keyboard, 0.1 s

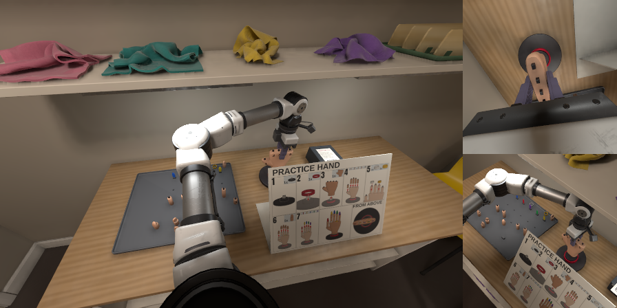R 208 472 524, -1 100 0, 11 0 -99, 27. Base. Camera 629, 0 67 74, 100 0 0

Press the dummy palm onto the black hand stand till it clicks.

> f2 x26
